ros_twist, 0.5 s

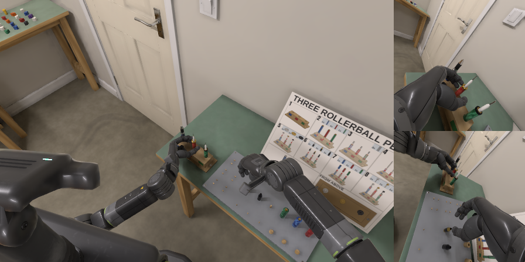R 434 -275 86, 1 0 -100, 75 66 1, 25, tips 15 27 124, 23 67 125, 6 67 125, -10 40 66, -21 39 59. L 535 -49 60, 73 -61 -30, -64 -77 0, 30, tips 15 -24 125, 24 -69 126, 6 -69 126, -10 -40 66, -22 -39 59. Base. Camera 17 -259 868, 57 21 -79, 29 -96 -5

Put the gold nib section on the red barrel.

right_twist: {linear: {x: -0.005, y: -0.011, z: -0.100}, angular: {x: 0.00, y: 0.01, z: 0.15}}
right_gripper: {position: 0.025}
right_thumb: {thumb_x: 0.000, thumb_y: 0.000, thumb_z: 0.000}
right_index: {index_x: 0.000, index_y: 0.000, index_z: 0.000}
right_middle: {middle_x: 0.000, middle_y: 0.000, middle_z: 0.000}
right_ring: {ring_x: 0.000, ring_y: 0.000, ring_z: 0.000}
right_little: {little_x: 0.000, little_y: 0.000, little_z: 0.000}
left_twist: {linear: {x: 0.000, y: 0.000, z: 0.000}, angular: {x: 0.00, y: 0.00, z: 0.00}}
left_gripper: {position: 0.031}
left_thumb: {thumb_x: 0.000, thumb_y: 0.000, thumb_z: 0.000}
left_index: {index_x: 0.000, index_y: 0.000, index_z: 0.000}
left_middle: {middle_x: 0.000, middle_y: 0.000, middle_z: 0.000}
left_ring: {ring_x: 0.000, ring_y: 0.000, ring_z: 0.000}
left_little: {little_x: 0.000, little_y: 0.000, little_z: 0.000}
cmd_vel: {linear: {x: 0.000, y: 0.000}, angular: {z: 0.000}}
